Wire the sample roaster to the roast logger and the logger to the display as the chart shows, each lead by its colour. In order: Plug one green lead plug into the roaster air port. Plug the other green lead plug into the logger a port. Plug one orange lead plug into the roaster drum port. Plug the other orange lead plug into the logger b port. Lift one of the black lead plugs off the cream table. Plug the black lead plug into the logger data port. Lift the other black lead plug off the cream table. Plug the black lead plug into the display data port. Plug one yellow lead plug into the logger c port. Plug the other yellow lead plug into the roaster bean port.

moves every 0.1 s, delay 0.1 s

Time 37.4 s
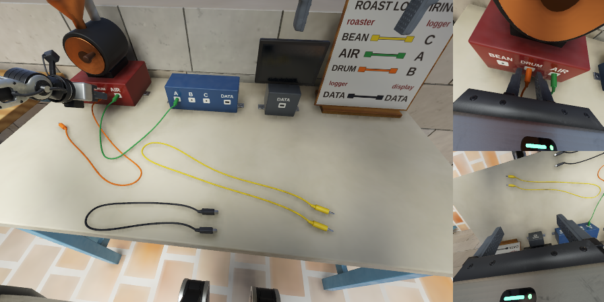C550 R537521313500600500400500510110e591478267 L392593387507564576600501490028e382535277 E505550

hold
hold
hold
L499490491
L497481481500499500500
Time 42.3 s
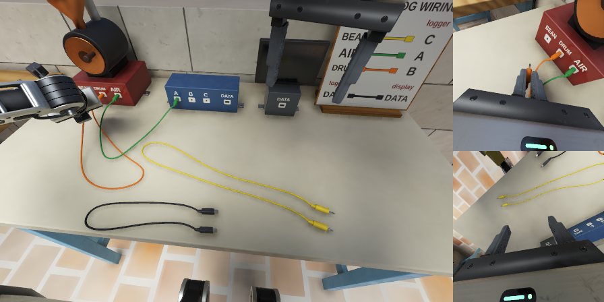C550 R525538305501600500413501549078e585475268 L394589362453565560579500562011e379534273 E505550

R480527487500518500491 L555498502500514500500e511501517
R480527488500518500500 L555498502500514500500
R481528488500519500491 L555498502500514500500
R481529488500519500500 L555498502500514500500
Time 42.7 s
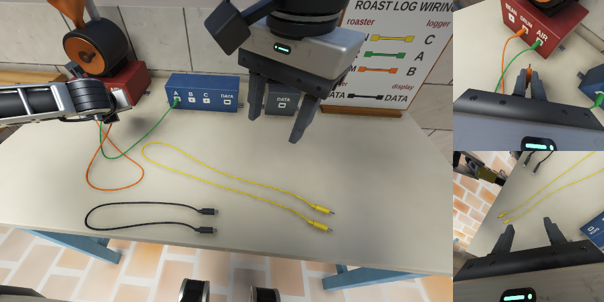C550 R516550300500600500429500571061e577473269 L417588363466564569590500544011e383534280 E505550

R481528488500519501491 L555498502500514499500e515500519
R481527488500519501500 L555498501500514499500e519499521
R481527487501519500491 L555497502500514500500e520500521
R480527487501519500500 L555498503500515500500e523502521
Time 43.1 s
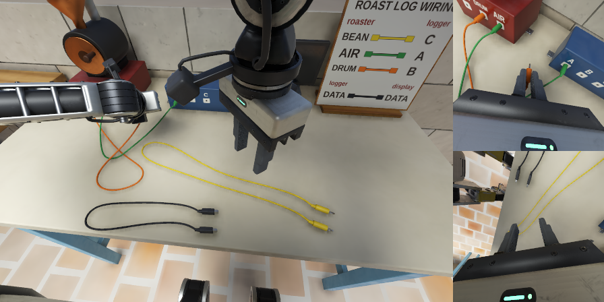C550 R508563295500600500452500588043e566471272 L441588364481565574597500525011e391534289 E505550

R481527488500518500496 L552499504500515500500e522501519
R485522491500515501500 L545504511500514500500e521501517
R490516493500511501500 L536510518500514500500
R495508496 L522513522500512499500
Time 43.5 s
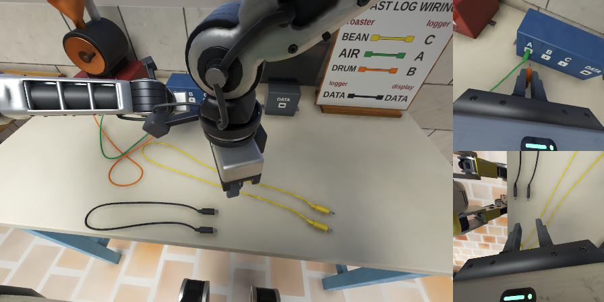C550 R500574290500600500477500597030e551471273 L463588366497565576600501504011e400535297 E505550

R498503499 L509514520500509499500
R499500500500500500500 L502509512
L499503504
L499500500
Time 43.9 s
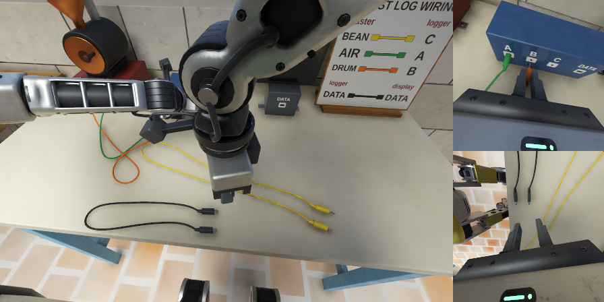C550 R499576289500600500481500598030e549471273 L469592374507565576600500490011e404537300 E505550

hold
hold
L501501503500501501500
L502501507
L502500509
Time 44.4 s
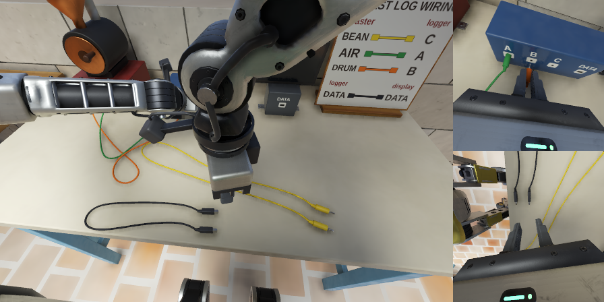C550 R499576289500600500481500598030e549471273 L469593374508565576599500490011e404537300 E505550

L502500508
L501500509
L501500511
L501500512
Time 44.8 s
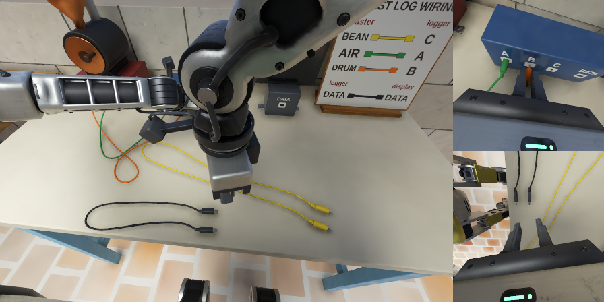C550 R499576289500600500481500598030e549471273 L470593378508565576599501490011e406537301 E505550

L501500512500500500500
hold
hold
L500500503
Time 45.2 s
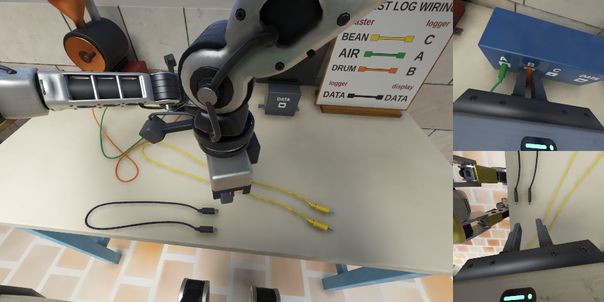C550 R499576289500600500481500598030e549471273 L470593380507566575599501490011e408537302 E505550

L499500499
L499500498
hold
hold
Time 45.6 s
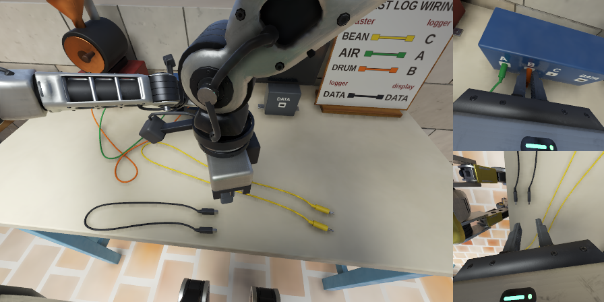C550 R499576289500600500481500598030e549471273 L470593380508565576599501489011e407537301 E505550

R500500500 L500500498500500500517
hold
hold
hold
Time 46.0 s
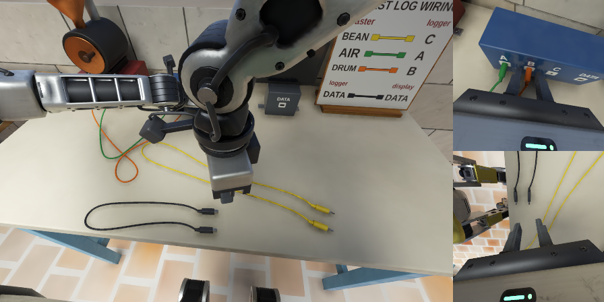C550 R499576289500600500481500598030e549471273 L470593379508565576599500489028e407538301 E505550

hold
hold
R500510501500503500500 L499491493e497492499
R500522502500506500500 L500481485
R501533502500508500500 L508475478500502498500
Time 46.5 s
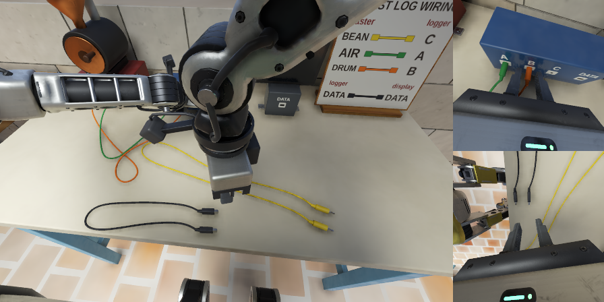C550 R499577289500600500483500599030e548472273 L470592378508565576599501489028e406536301 E505550

R501538503500509500500e480517515 L518476476499505495500
R501533502500508500500e486519516 L530481478498508493500
R501524501500506500500e493516513 L540487481498510492500
R501513501e497509507 L546489482498511491500
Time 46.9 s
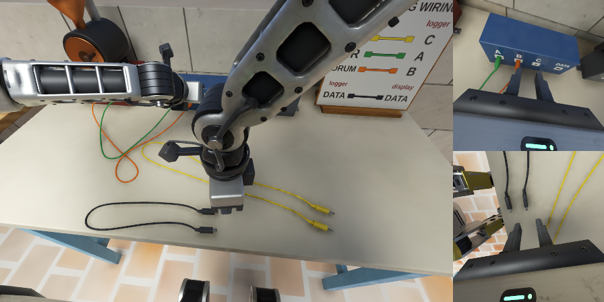C550 R499592290500600500495500600030e540479279 L477582369517565574598494483028e403532299 E505550

L546489483498511490500
L545490483497512490500
L543491484497511491503e512500507
L535492487497509493500e513496507
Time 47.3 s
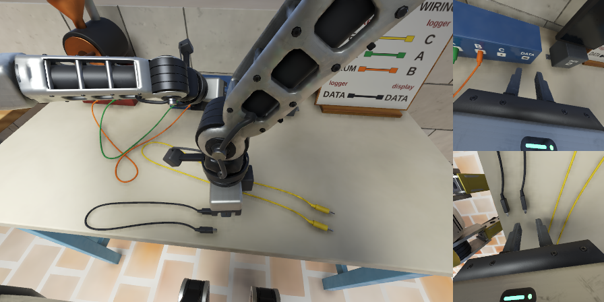C550 R499595290500600500498500600030e539481281 L497577361538564567592480467028e408533302 E505550

L525494490498507495500
L513497495
hold
L500500500
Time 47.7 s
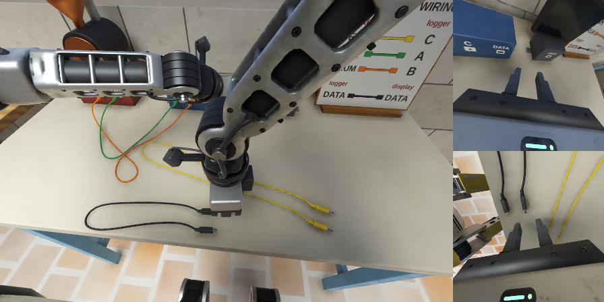C550 R499595290500600500498500600030e539481281 L508575357549562561587472459031e412532304 E505550

hold
R499500500
R494500500500502500500
R488500500500504500500e496505503
R486500500500504500500e497506504
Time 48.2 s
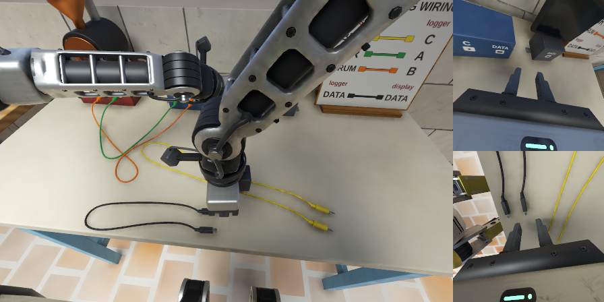C550 R497595290500600500500500600030e538482281 L508575357549562561587472459031e412532304 E505550

R489500500500504500500e497505504
R493500500e498502502
hold
hold
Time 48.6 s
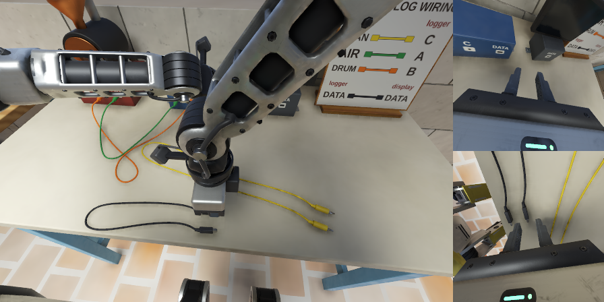C550 R493595290500600500504500600030e537483282 L508575357549562561587472459031e412532304 E505550

hold
R495505501500499500489e498507505
R490511501e496514510
R491514501500499500500e497517512
R494514501e499516511
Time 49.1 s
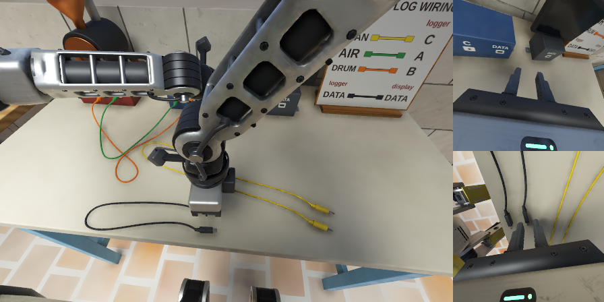C550 R491598291500600500503500600019e536488286 L508575357549562561587472459031e412532304 E505550

R498514500e499514509
R499512500e499510506
R500507500e500505503
R500502500e501501501
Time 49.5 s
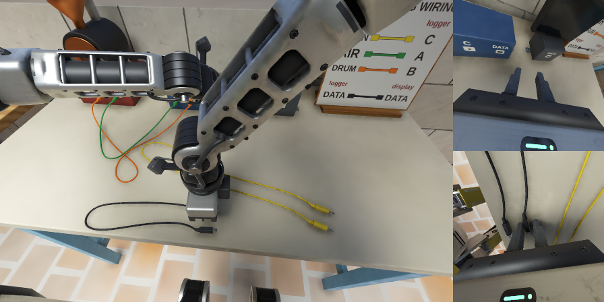C550 R490603291500600500502500600019e536493289 L508575357549562561587472459031e412532304 E505550

Re502500501
R500500500500500500481
R500500500
hold
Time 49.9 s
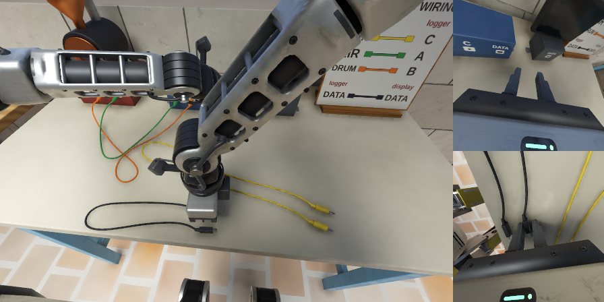C550 R490604291500600500502500600008e536493289 L508575357549562561587472459031e412532304 E505550

hold
hold
hold
R500500500500500500522
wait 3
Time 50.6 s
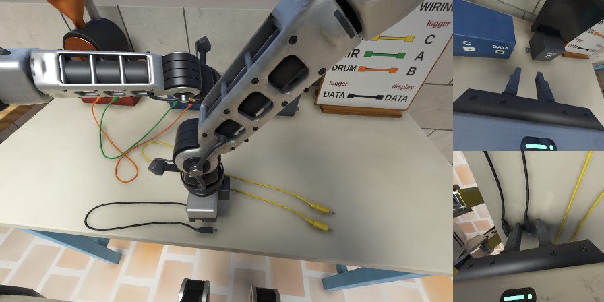C550 R490604291500600500502500600030e536493289 L508575357549562561587472459031e412532304 E505550

R501494500
R502484500e515495501
R505479500e520493501
R510481499e521491499
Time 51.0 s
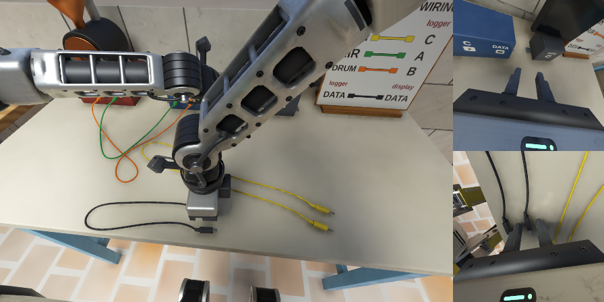C550 R490599291500600500502500600030e541491289 L508575357549562561587472459031e412532304 E505550

R509487499
R505494500
R501498501500500500500 L500500500
R500500500
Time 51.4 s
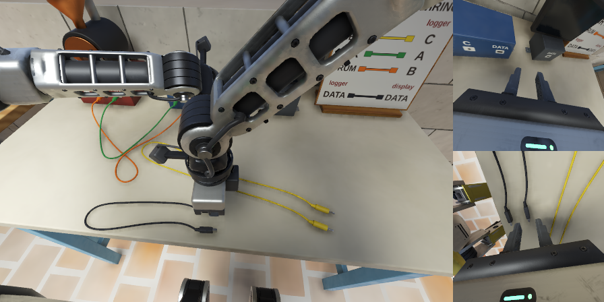C550 R493594291500600500502500600030e545489289 L508575357549562561587472459031e412532304 E505550

hold
R497504500500500500489
R493510502
R491515502e494517510
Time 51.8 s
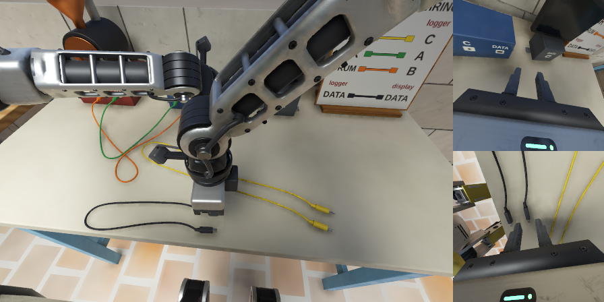C550 R493596291500600500502500600019e544489289 L508575357549562561587472459031e412532305 E505550

R493516501e499522513
R496515501e501520511
R499514501e502516508
R500510500
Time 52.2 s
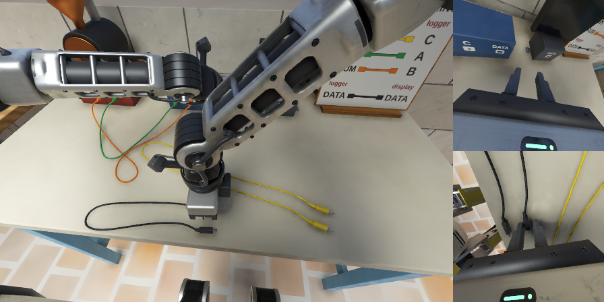C550 R490602291500600500502500600019e543497293 L508575357549562561587472459031e412533304 E505550

hold
hold
R500500500
R500500500500500500481
hold
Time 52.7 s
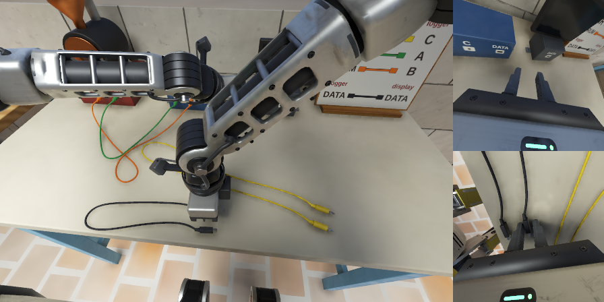C550 R490604291500600500502500600019e543500294 L508575357549562561587472459031e412532304 E505550

hold
hold
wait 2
R500500500500500500510
hold
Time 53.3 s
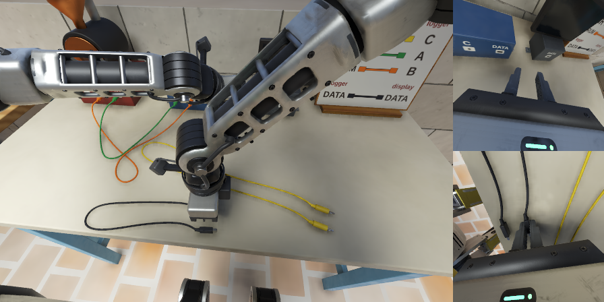C550 R490604291500600500502500600010e543500294 L508575357549562561587472459031e412532304 E505550

hold
hold
R503500500
R508500500
R512500500
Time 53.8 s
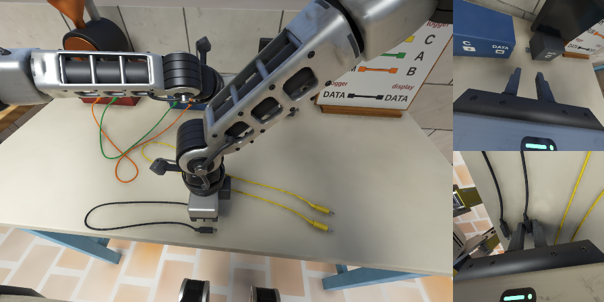C550 R491604291500600500502500600018e543500294 L508575357549562561587472459031e412532304 E505550

R513500499
R511500500
hold
R501500500
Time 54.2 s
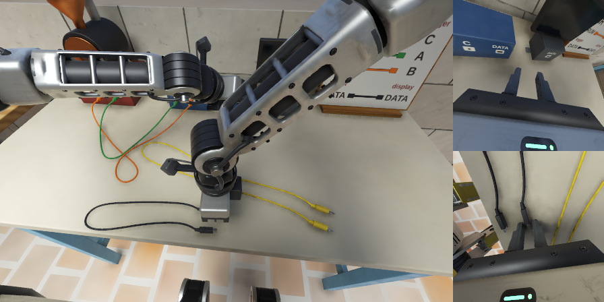C550 R496604291500600500502500600018e547498294 L508575357549562561587472459031e412532304 E505550

hold
R500500500500500500482
hold
hold
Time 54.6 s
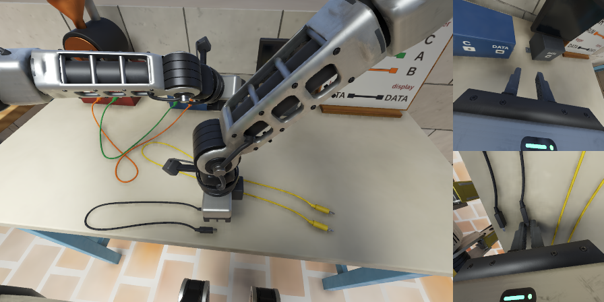C550 R496604291500600500502500600003e547498294 L508575357549562561587472459031e412532304 E505550

hold
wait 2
R502488503502496500500
R504476506505492500500
R508472510507489501500
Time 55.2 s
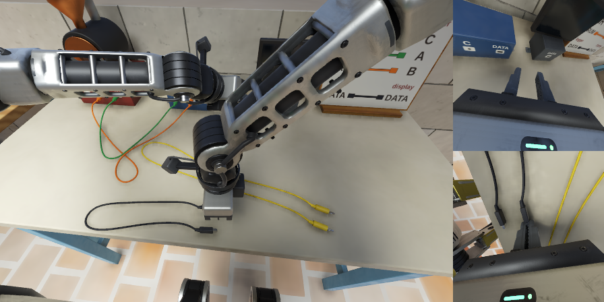C550 R496601292500600502499498600004e548497293 L508575357549562561587472459031e412532304 E505550

R511475514509486501500
R514482518509485501500
R515489520509485502500
R516494522510485502500
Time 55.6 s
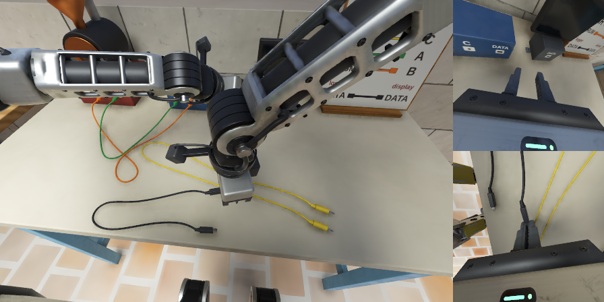C550 R501591299496599515479485597004e556489289 L508575357549562561587472459031e412532305 E505550

R517495522510485503500
R517495522509485503500
R516495522509485504500
R516496521509485505500e538510497
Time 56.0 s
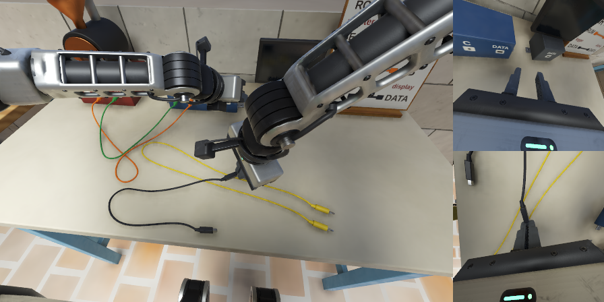C550 R509589309485595528457468584004e569487286 L508575357549562561587472459031e412532304 E505550

R516496521508485505500e546519498
R517496521508485505500e547521495
R516495522508485506500e544521491
R516496521507485507500e541521488
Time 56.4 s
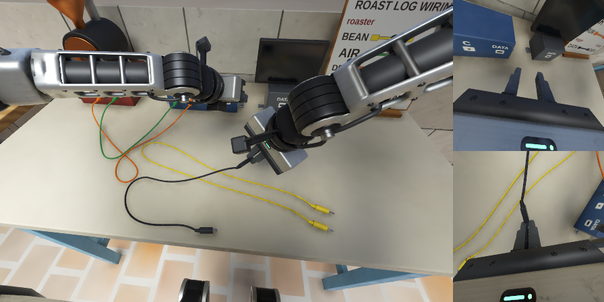C550 R515587317473590534444457570004e584493285 L508575357549562561587472459031e412532304 E505550

R516496522507485507500e539521486
R516496522507485507500e535524486
R516495522507485507500e534529485 L501499499
R516495522506484508500e532535485 L508498491499498498500
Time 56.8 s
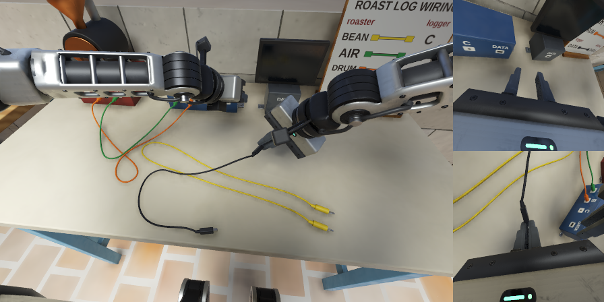C550 R523585328454582534435442549004e604506278 L508575357549562561587472459031e412532304 E505550

R517496522506484508500e529540485 L517496482498495495500
R517496521506484509500 L526494472497492493500
R516496521505484509500 L531493466497490491500
R516495522504484509500 L533492464497490491500
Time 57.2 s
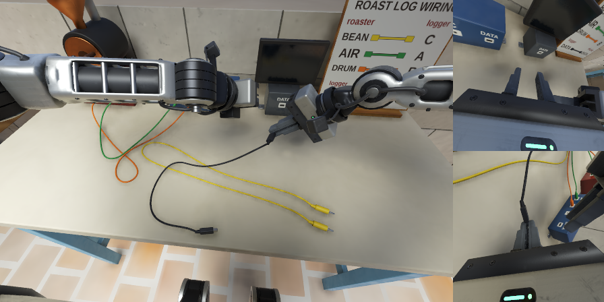C550 R530584336438573529434432532004e612519273 L516573348548560563587464468031e416535306 E505550

R516495522504484509500 L533493467497489490500e537509510
R515496521504484509500 L534498477497488489500
R514496520503485509500 L532506489498488489503
R512496516502488508500 L524511503499490491500
